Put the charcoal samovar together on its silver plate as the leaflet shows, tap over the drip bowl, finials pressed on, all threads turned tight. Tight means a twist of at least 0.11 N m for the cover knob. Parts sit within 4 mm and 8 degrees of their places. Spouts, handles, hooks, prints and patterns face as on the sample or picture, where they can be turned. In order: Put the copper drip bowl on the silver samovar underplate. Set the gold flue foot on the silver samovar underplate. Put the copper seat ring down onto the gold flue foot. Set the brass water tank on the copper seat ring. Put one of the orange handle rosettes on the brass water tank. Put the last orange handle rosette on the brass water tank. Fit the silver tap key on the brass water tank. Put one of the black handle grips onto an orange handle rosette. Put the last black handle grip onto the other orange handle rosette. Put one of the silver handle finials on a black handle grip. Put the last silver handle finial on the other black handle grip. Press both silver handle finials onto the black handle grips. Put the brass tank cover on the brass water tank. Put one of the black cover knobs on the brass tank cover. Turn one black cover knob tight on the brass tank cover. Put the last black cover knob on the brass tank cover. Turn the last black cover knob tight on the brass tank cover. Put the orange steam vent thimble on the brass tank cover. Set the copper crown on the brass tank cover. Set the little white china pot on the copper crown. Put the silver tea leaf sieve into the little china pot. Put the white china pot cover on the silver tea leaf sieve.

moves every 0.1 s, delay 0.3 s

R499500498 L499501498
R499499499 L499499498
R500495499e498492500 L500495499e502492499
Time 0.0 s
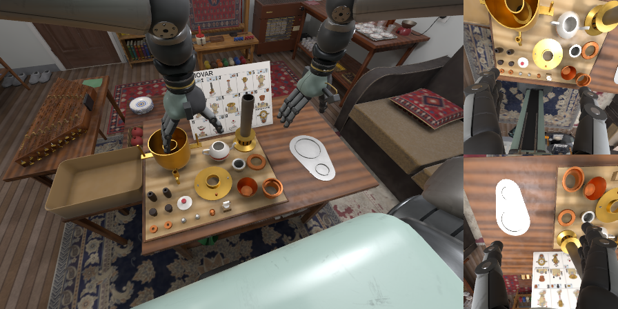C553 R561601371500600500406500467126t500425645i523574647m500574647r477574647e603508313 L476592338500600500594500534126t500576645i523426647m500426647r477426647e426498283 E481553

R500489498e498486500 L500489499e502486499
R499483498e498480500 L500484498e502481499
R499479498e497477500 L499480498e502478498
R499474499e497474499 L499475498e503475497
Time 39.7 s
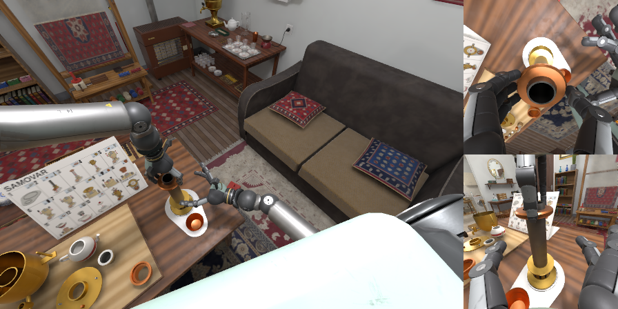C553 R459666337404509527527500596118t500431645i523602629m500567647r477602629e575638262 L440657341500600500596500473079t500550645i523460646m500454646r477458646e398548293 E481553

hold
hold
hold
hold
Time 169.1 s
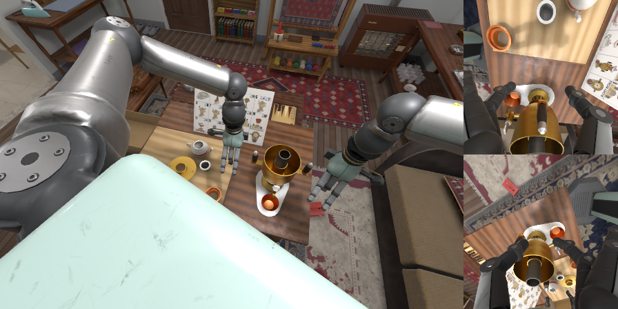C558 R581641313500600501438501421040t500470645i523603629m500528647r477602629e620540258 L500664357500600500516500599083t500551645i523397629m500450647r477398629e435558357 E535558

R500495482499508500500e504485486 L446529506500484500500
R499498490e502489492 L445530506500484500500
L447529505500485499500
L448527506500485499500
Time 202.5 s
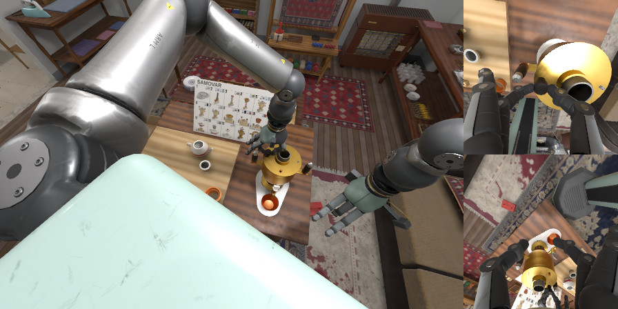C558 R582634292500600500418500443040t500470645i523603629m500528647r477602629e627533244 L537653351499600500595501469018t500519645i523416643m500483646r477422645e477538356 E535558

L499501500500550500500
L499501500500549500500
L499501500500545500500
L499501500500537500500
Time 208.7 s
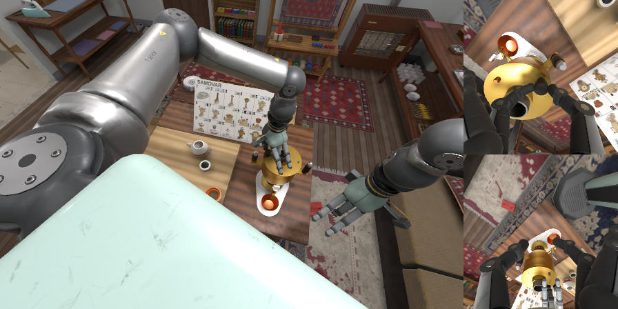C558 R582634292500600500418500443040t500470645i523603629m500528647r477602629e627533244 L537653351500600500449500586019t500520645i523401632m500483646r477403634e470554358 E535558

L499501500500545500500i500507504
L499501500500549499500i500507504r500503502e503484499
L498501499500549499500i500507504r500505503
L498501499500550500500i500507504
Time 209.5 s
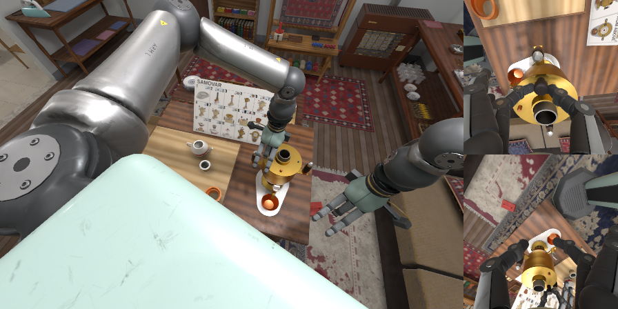C558 R582634292500600500418500443040t500470645i523603629m500528647r477602629e627533244 L537653351500600500553500585018t500519645i523416642m500483646r477415642e472547358 E535558

L498501500500550500500i500501501r500501500e505483497
L498501500500549499500
L498501500500549499500r500502501
L499501500500550500500r500504502e503491498
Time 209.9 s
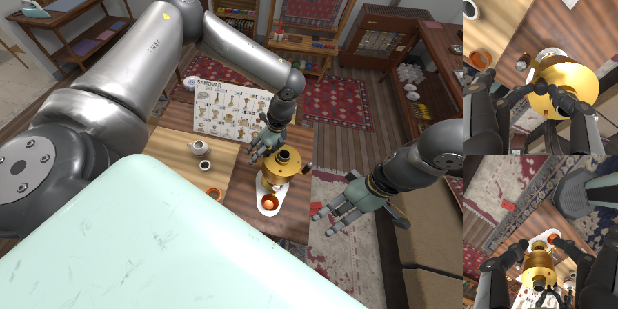C558 R582634292500600500418500443040t500470645i523603629m500528647r477602629e627533244 L537653351500600500597500524018t500519645i523421644m500483646r477417643e474543357 E535558

L499501501500549500500
L499501501500550500500e501495499
L499501500500550500500e499496500
L499501499500550499500
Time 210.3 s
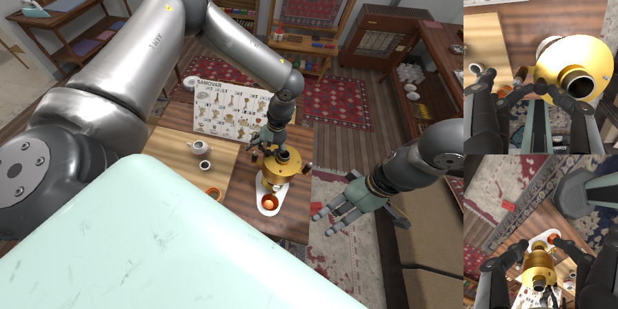C558 R582634292500600500418500443040t500470645i523603629m500528647r477602629e627533244 L537653351500600500588500452018t500519645i523422645m500483646r477419644e476539356 E535558

L499501500500548499500
L499501500500541500500
L499501500500532500500
L498501500500518500500
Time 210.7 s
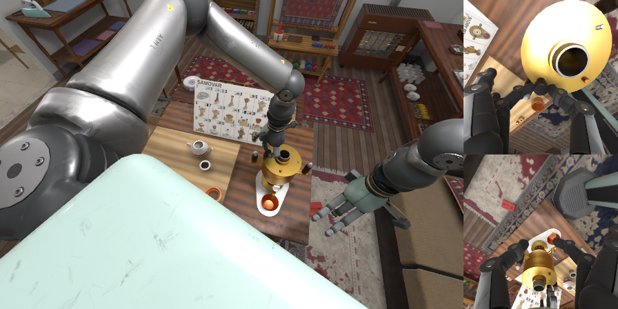C558 R582634292500600500418500443040t500470645i523603629m500528647r477602629e627533244 L537654351500600500531500405018t500519645i523422645m500483646r477421645e477538356 E535558

hold
hold
Lt500490497m500515495
Lt500497499m500505499
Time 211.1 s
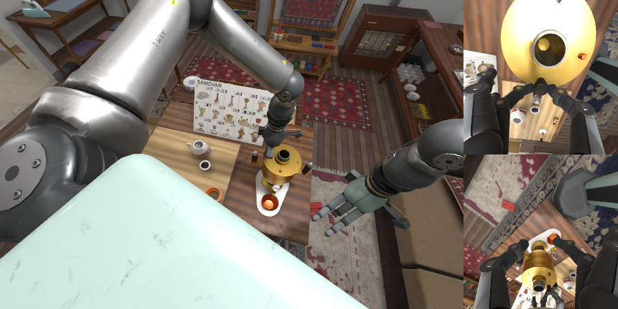C558 R582634292500600500418500443040t500470645i523603629m500528647r477602629e627533244 L537654351500600500483500401018t500519645i523422645m500483646r477421645e479535355 E535558

Lt500501500m500499500
L499501500
Lt500501500
Lt500501500m500499500
Lt500503500m500497500
Lt500504500m500496500
hold
Li500488494r500488494
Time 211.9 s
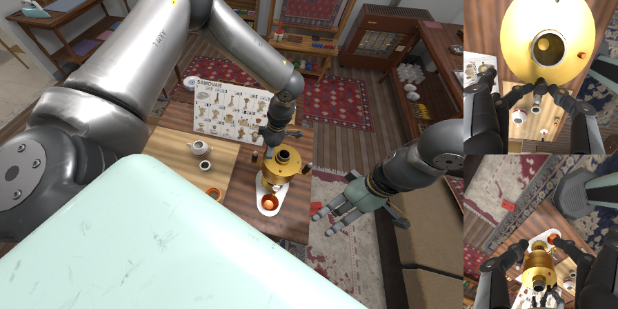C558 R582634292500600500418500443040t500470645i523603629m500528647r477602629e627533244 L537653351500600500483500401023t500522645i523422645m500480647r477421645e479535355 E535558

L499500500500498500500i500483490r500483490
L498499500500488500500i500483489r500484489
L498497499500475500500i500487490r500491493
L499496499500463499500i500491493r500493494
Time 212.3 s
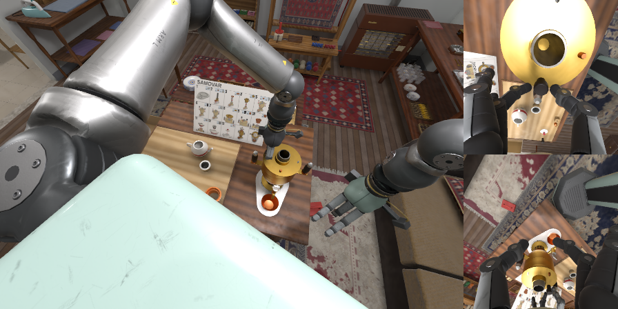C558 R582634292500600500418500443040t500470645i523603629m500528647r477602629e627533244 L537654351500600500483500401030t500525645i523416643m500477647r477414642e479535355 E535558

L498496500500455500500i500494495r500494495
L498497500500451500500
L499499500500450500500r500496497e494503502
L499501499500451500500i500499499r500496497
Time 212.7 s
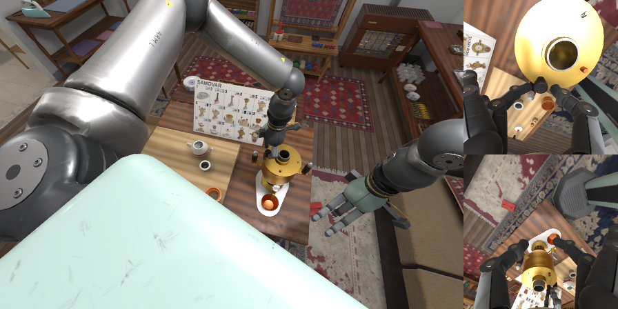C558 R582634292500600500418500443040t500470645i523603629m500528647r477602629e627533244 L537652351500600500527500404030t500525645i523400631m500477647r477405636e476537356 E535558

L499501499500451500500r500496497
L498501500500449500500r500496496
L498501500500449500500r500496497
L499501499500451500500
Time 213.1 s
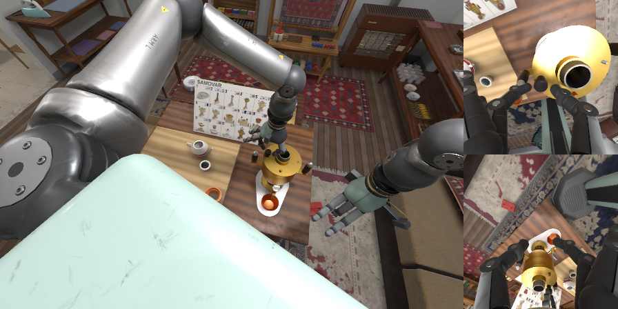C558 R582634292500600500418500443040t500470645i523603629m500528647r477602629e627533244 L537651351500600500585500447031t500525645i523398629m500477647r477402633e474540357 E535558

L499501499500450500500
L499501500500450500500e497504501
L499501500500450500500
L500501500500450500500
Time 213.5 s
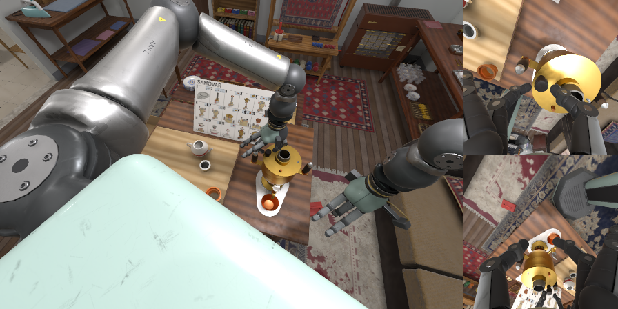C558 R582634292500600500418500443040t500470645i523603629m500528647r477602629e628533244 L537651351500600500598500520031t500525645i523397629m500477647r477398630e471546358 E535558

L499501499500450500500
L499501499500451500500
L499502500500451500500e501498500
L499504500500451500500e503494500
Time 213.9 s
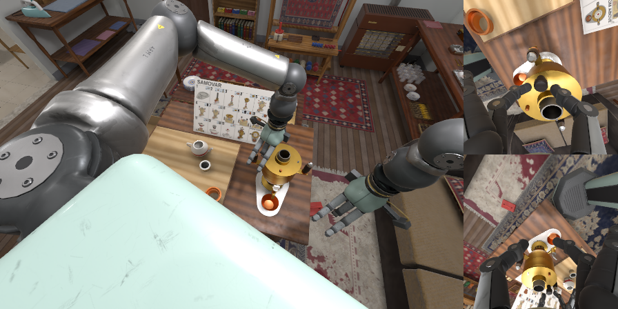C558 R582634292500600500418500443040t500470645i523603629m500528647r477602629e627533244 L537651351500600500556500583031t500525645i523397629m500477647r477398629e470550359 E535558

L499505500500452500500e502498500
L499506500500458500500
L499506500500468500500
L499504500500482500500
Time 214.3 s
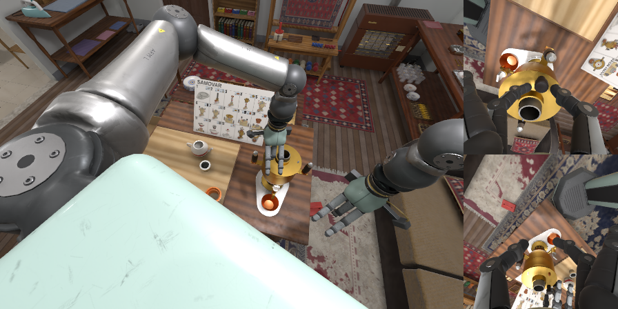C558 R582634292500600500418500443040t500470645i523603629m500528647r477602629e627533244 L538652351500600500486500599031t500525645i523397629m500477647r477398629e470552359 E535558

hold
hold
hold
hold
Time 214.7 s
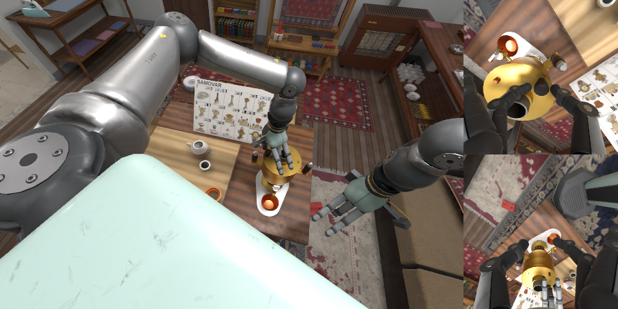C558 R582634292500600500418500443040t500470645i523603629m500528647r477602629e627533244 L538653351500600500448500586031t500525645i523397629m500477647r477398629e470555358 E535558

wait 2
Lt500496500m500504500
Lt500494500m500505500
Lm500505500
Lm500505500
Lt500500499m500505500
Lt500496498m500505498
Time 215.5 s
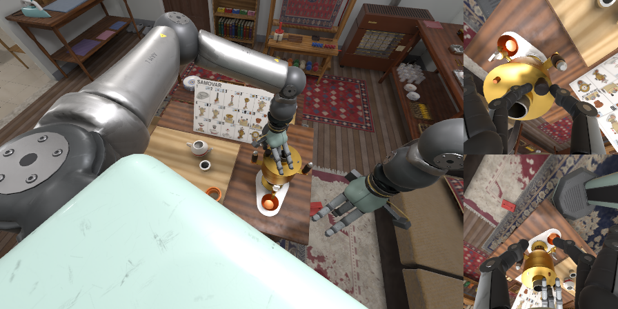C558 R582634292500600500418500443040t500470645i523603629m500528647r477602629e627533244 L538653351500600500449500586025t500523645i523397629m500480647r477398629e470555358 E535558

Lt500490497i500504504m500511495r500504503
Lt500486495i500506505m500518492r500506505
L498501499500506500500t500485495i500506505m500518492r500506505
L498501499500519500500t500486495i500506505m500518492r500506505
L498501499500532500500i500506505r500506505
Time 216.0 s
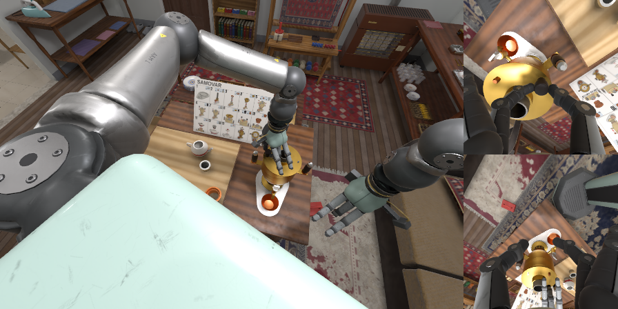C558 R582634292500600500418500443040t500470645i523603629m500528647r477602629e627533244 L538653351500600500449500586020t500520645i523399631m500483646r477400631e470555358 E535558

L499501499500542500500i500507505r500507505
L498501499500547500500r500507504e504484500
L498501499500550500500
L498501499500550500500i500504503r500505503
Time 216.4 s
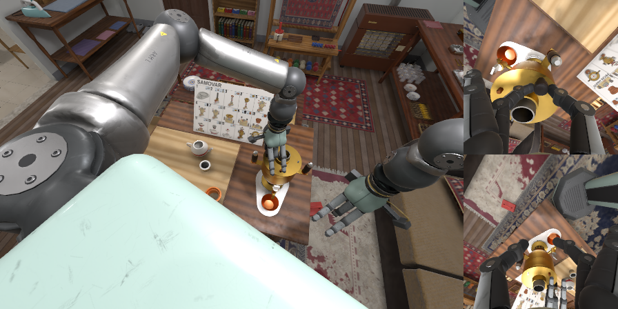C558 R582634292500600500418500443040t500470645i523603629m500528647r477602629e627533244 L537654351500600500481499598019t500520645i523406637m500483646r477407637e470554358 E535558

L498500499499549500500i500505503r500507504
L498501500499549500500
L498501500500549499500i500501500e504484498
L498501500500549499500i500501500r500503501
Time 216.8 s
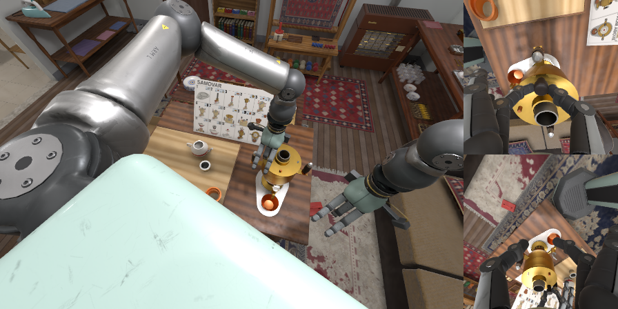C558 R582634292500600500418500443040t500470645i523603629m500528647r477602629e627534244 L537654351500600500554500584019t500520645i523411640m500483646r477414641e472550358 E535558

L498501500500550500500i500502501m500519492
L498501500500549500500i500504502r500502501
L498501501500551500500
L498501501500550499500e506482496
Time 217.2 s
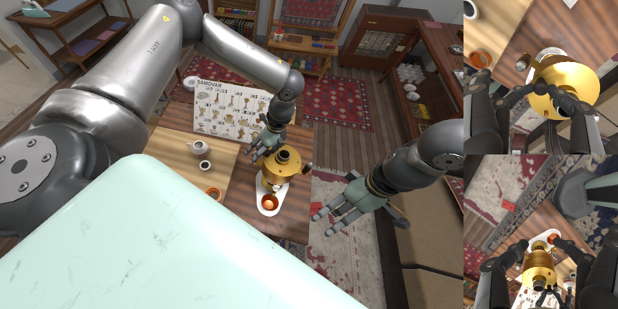C558 R582634292500600500418500443040t500470645i523603629m500528647r477602629e627533244 L537654351500600500597500525019t500519645i523415642m500483646r477420644e473545358 E535558

L499501501500550499500i500503501r500501500e504486497
L499501500500550500500e500492499
L499501500500550500500
L499501501500550500500i500502501
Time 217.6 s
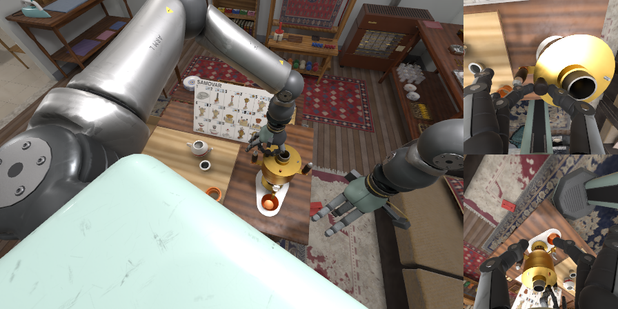C558 R582634292500600500418500443040t500470645i523603629m500528647r477602629e627533244 L537654351500600500588500452019t500519645i523419644m500483646r477421645e476540357 E535558

L499501501500550500500
L499501500500545499500
L499501500500537499500
L499501500500525500500
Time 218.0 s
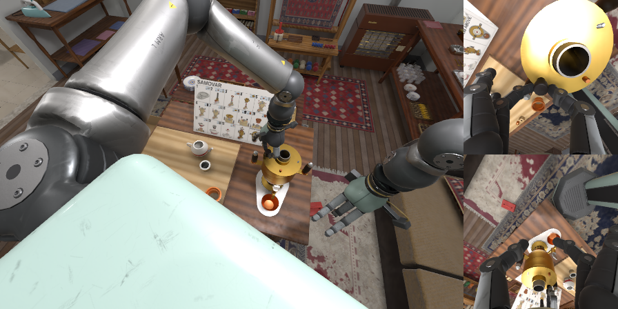C558 R582634292500600500418500443040t500470645i523603629m500528647r477602629e627533244 L537654351499600500531500405019t500519645i523422645m500483646r477422645e478537356 E535558

L499501500500511500500
hold
L499501500500500500500
hold
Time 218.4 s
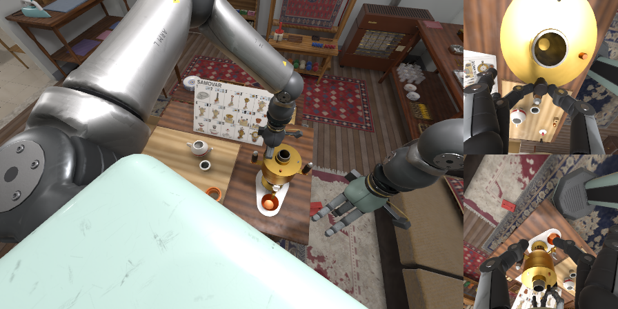C558 R582634292500600500418500443040t500470645i523603629m500528647r477602629e627533244 L537654351500600500483500401019t500519645i523423645m500483646r477422645e480534354 E535558

Lt500494498m500510497
Lt500499500m500501500
Lt500501500m500499500
hold
Lt500501500m500500499
Lt500501500m500499500
Lt500504500m500497500
Lm500496500
Li500497499m500497500r500497499
Li500487493r500487493
